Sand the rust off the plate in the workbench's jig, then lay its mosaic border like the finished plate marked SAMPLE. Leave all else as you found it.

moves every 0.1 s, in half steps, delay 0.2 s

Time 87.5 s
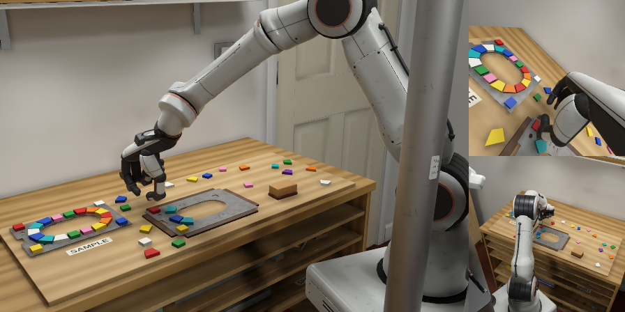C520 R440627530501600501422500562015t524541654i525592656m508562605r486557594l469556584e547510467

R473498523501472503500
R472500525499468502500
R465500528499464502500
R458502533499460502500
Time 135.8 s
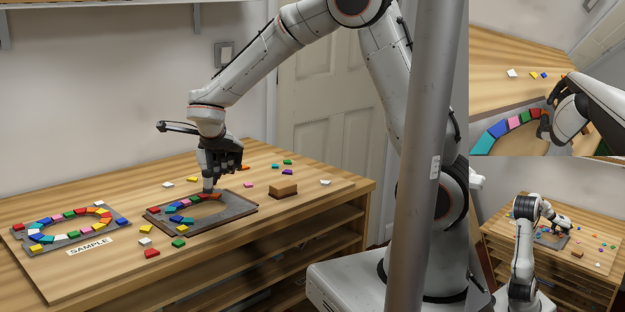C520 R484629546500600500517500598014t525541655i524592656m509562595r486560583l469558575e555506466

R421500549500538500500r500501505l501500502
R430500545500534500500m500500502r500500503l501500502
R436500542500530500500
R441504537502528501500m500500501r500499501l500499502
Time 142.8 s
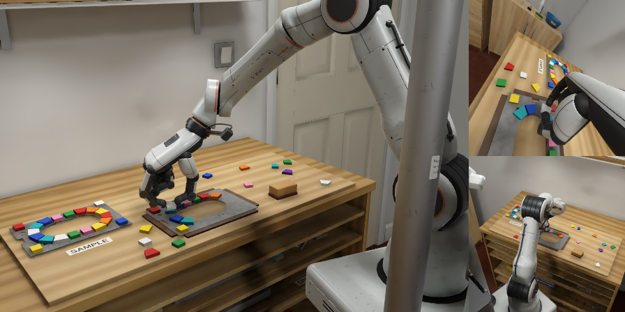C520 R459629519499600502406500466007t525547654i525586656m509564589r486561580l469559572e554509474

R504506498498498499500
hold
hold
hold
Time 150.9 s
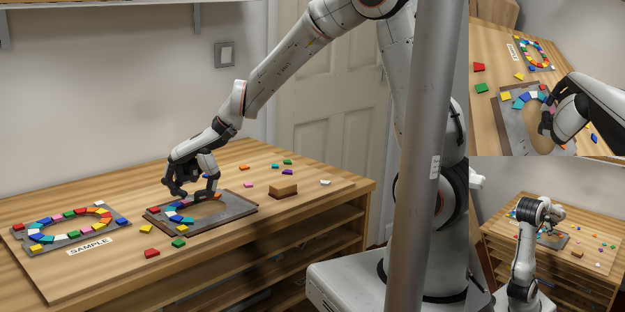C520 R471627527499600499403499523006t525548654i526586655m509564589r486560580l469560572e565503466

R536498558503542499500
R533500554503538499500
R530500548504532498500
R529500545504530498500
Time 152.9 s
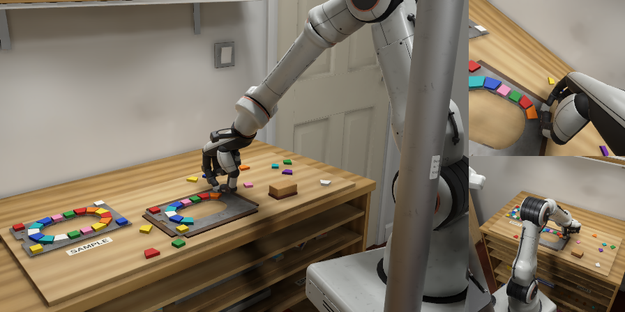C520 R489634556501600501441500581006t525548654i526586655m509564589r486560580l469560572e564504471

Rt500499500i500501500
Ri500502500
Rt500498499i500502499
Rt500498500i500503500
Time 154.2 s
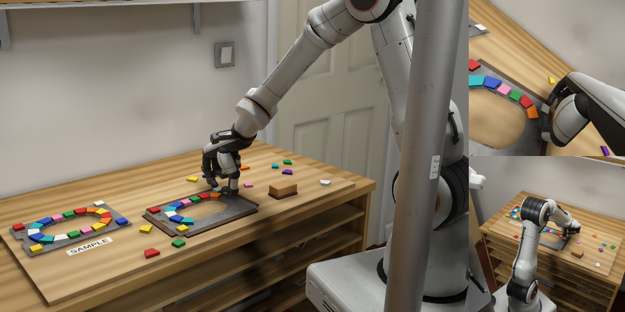C520 R489635556501600501441499581014t524541654i525591656m509562599r486558586l469558578e564505471

R503498499r500500503l501499502
R503492499r500499502
R503484499
R508470502500502500500m500500501r500499502l500499501
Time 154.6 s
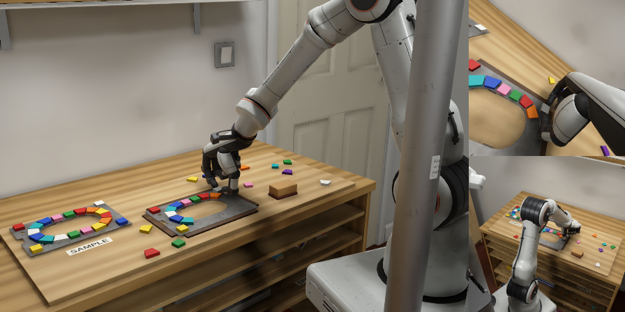C520 R489635556501600501441499581014t524541655i525592656m509562602r486558589l469558580e564505471

R517462507499506502500m500500502r500500502l500499502
R539468520499518502500m500500503r500500502
R562482532500530500500r500500502l501500502
R573496538500536500500l501500502
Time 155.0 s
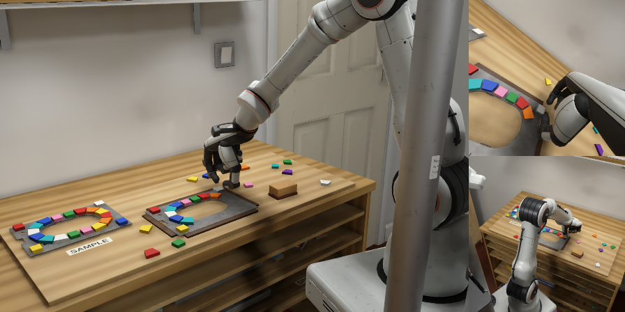C520 R490630557500600501443499582014t524541655i525592657m509562603r486557592l469556582e567503469

R570504539500534500500
R555514529500528500500m500500501
R537522517501518498500
R519520507501508498500
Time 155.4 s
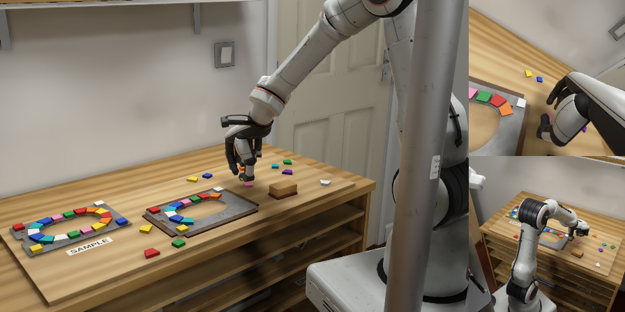C520 R504628564499600500464499593014t524541655i525592657m509562605r486557594l470556584e570502468

R510514503
hold
hold
hold
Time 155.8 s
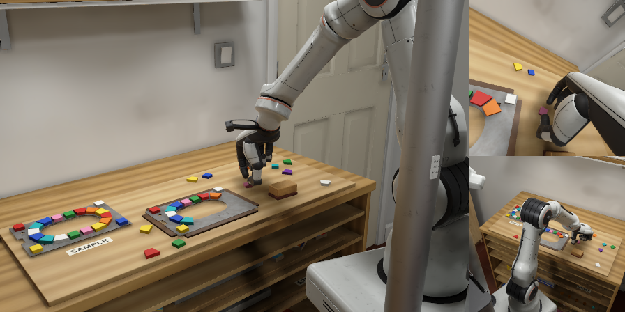C520 R509632567499600500472500596014t524541655i525592657m509561605r486557594l470556584e569503470

hold
hold
R501506498501500498500
R501514498
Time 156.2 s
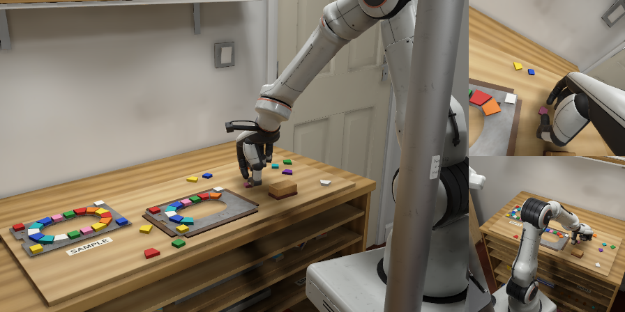C520 R509632567500600501472499596014t524541655i525592657m509561605r486557594l470556584e569503470

R501518498
R501514498500502500500
R501510498
R501506498500500500500
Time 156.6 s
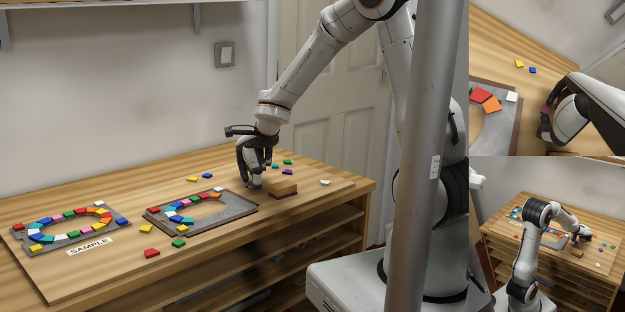C520 R509636567501600501472499596014t524541655i525592657m509561605r486557594l470556584e568504472

hold
R501504498
hold
Rt500503500i500498501
Rt500505500i501493501
Ri500496501
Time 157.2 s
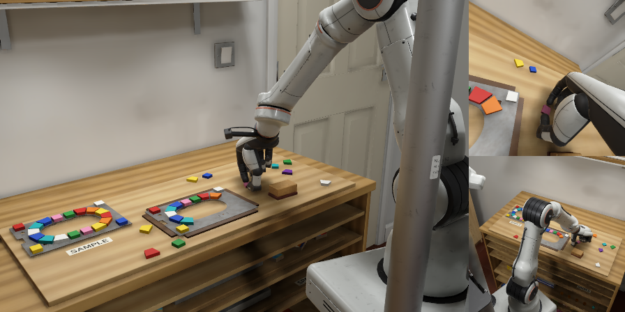C520 R509636567500600501472499596014t524541655i525591656m509561605r486557594l470556584e567504473

Rt500503500i500495500
Rt500502500i500495500
Rt500502500
Rt500499500i500499500
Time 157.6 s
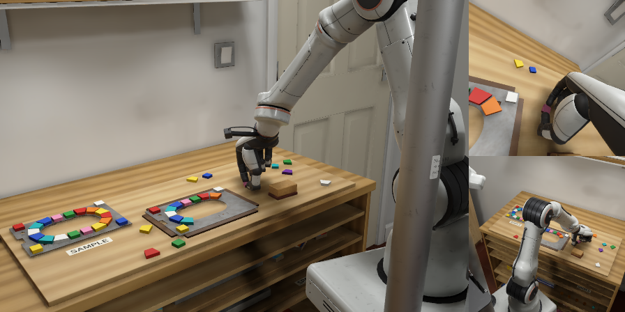C520 R509636567500600501472499596008t524546655i525588656m509561605r486557594l470556584e567504473

Rt500501499i500498499m500500498r499500499l500500499
Rt501504497i501495497m500500495r500500496l500500496
Rt501506497i501493497l501500496
Rm500500495r500500496l501501496
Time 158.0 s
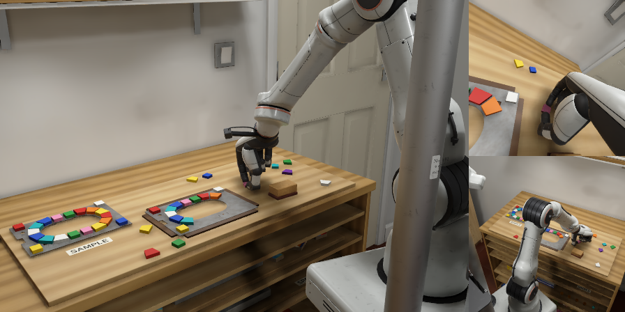C520 R508636567500600501473499596007t524546655i525587656m509561605r486557593l470556584e567504473

Rt500506498m500500495r500500496l501501496
Rr500500496
Rm500500496r500501496l500501497
Ri501494498m500500496r499501496l500501497
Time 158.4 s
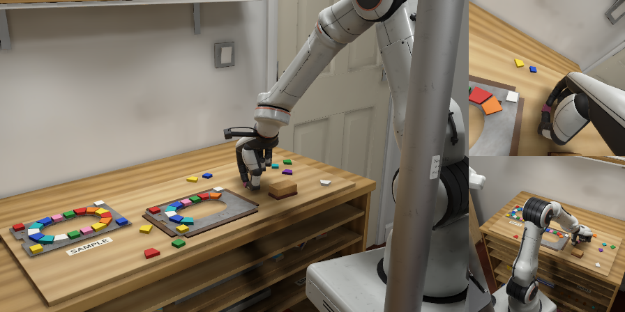C520 R509636567501600501472499596005t525547654i525586655m509562598r486557588l470557579e567504473

R504500498
R504494498m500501496r499501497l500501497
R503484495
R499464490500498500500t501506498i501493498m500501497r500502498l500501498
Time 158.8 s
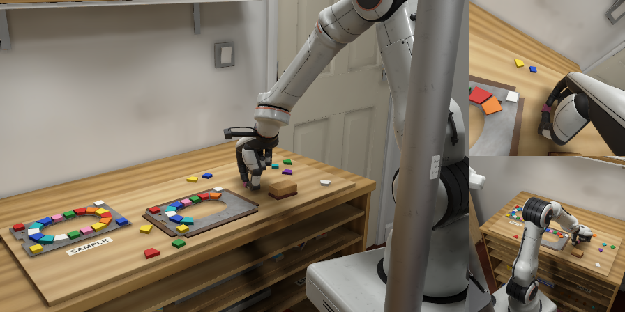C520 R509636567501600501472499596005t524548654i525586655m509562593r486557583l470558575e567504473

R491452479500496500500
R481460449500488500500
R470478420500482500500m500501500r500502499
R467490406500478500500
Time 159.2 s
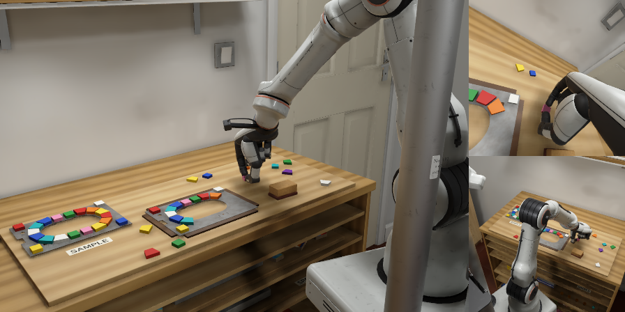C520 R507629564501600501470499595005t524547654i525585656m509563589r486559581l469559573e570502468

R465496405497476501500
R464502403497474501500
R465504405497476501500
R466504404497476501500
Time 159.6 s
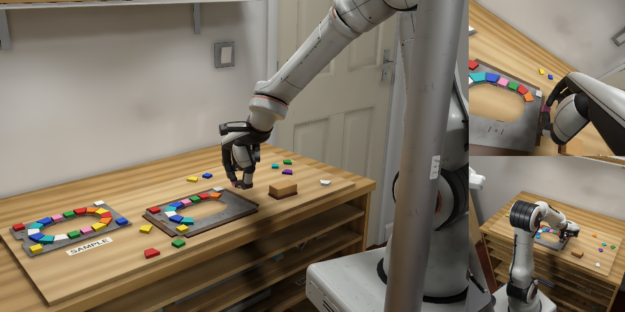C520 R500627544501600502455499589006t524547654i525585656m509564589r486561580l469559572e574499458

R467506406497478501500
R473512424497482501500
R480520447497488501500
R489522471496494502500
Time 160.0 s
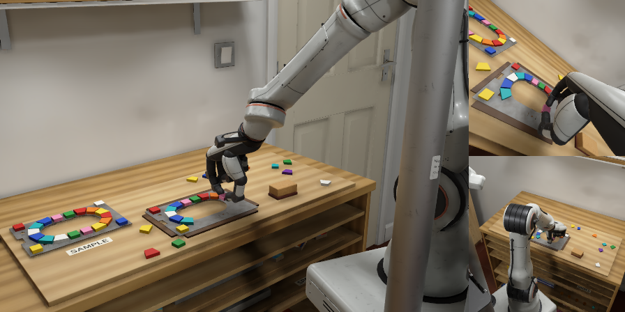C520 R492627525501600502441499580006t524547654i525585656m509564589r486561580l469559572e578498451

R498520487
R502512497
hold
hold
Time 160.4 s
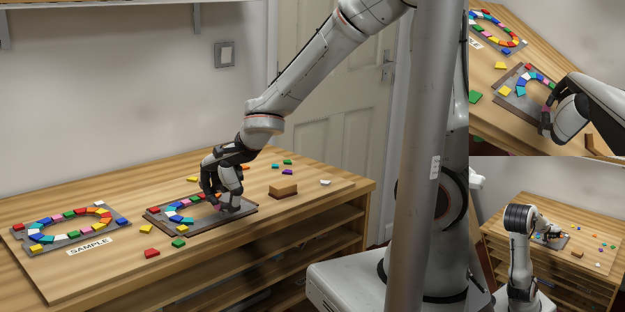C520 R490631519500600501438499578006t524547654i525585656m509564589r486561580l469559572e577498451

R503498499500498500500
hold
hold
hold
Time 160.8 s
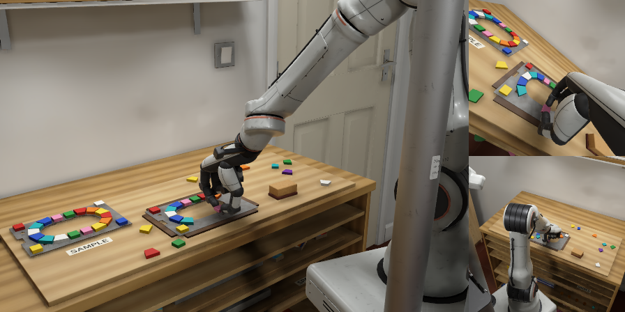C520 R490631519500600501437500578006t524547654i525585656m509564589r486561580l469559572e577498452

R499504502500502500500
R499508502
R502512501
R503512499
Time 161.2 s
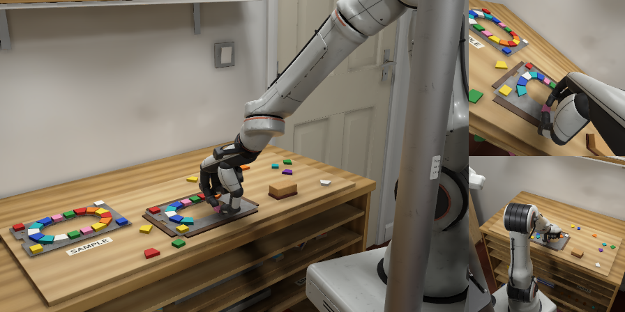C520 R490632519500600501437500578006t524547654i525585656m509564589r486561580l469559572e576498452

R503510499
R502504501t501505498i501495498
Rt500502499i500498499
Rt500499500i500501500
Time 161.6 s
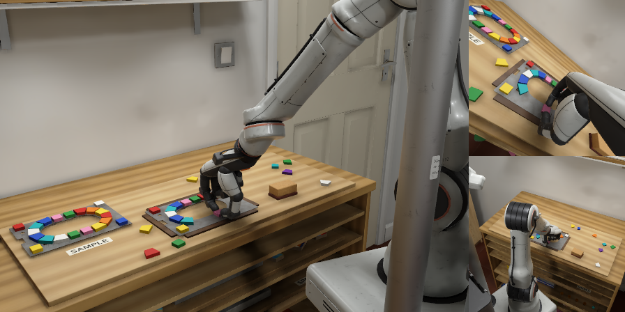C520 R490635520500600501437500578006t524547654i525585656m509564589r486561580l469559572e574498453

Rt500499500
Rt500498500i500502500
Rt500497500i500503500
Rt500494501i499506500m500499502r500499502l500499502
Rt500496500m500499508r500498506
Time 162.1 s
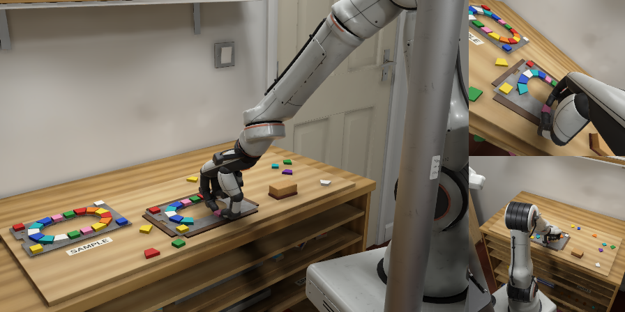C520 R490635520500600501438500578008t524545654i525587656m509564589r486561580l469559572e574498453

Rm500497510r500498505l501497507
Rm500499510r500498509l501499504
Rm499500508l502497505
Rr500499506l501498504
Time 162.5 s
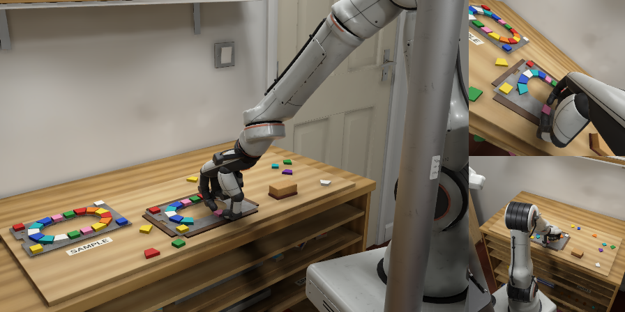C520 R490635520500600501438500578015t524541654i524592656m509562597r486559585l469557576e574498453

Rl501498504
Rm500500501r500500502
Rl500501502
hold
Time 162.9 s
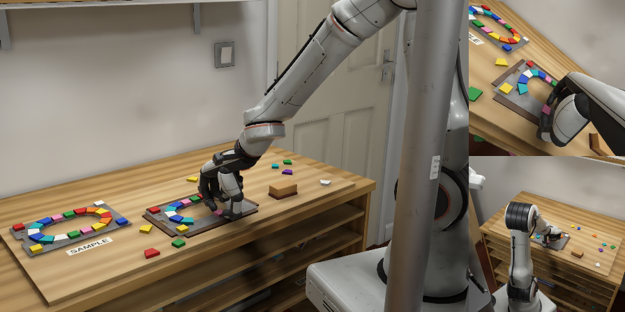C520 R490635520500600501438500578015t524540654i524593656m508561604r486557593l470554582e574498453

R503490499
R502480501m500501501l500500501
R505468512
R506462529500502500500
R512470558
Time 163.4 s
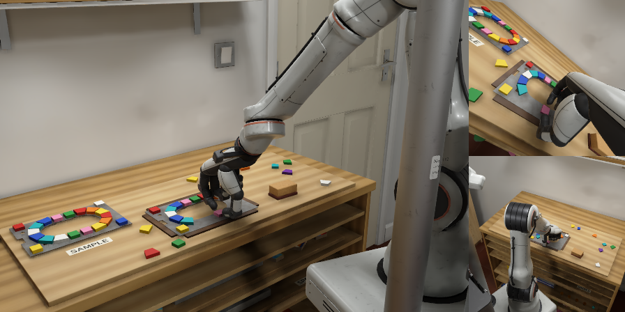C520 R490634520500600501437500578015t524540654i524593656m509561605r486557594l470555584e576498453

R518486584500502500500
R523496596500504500500
R522498598
R522496601500504500500
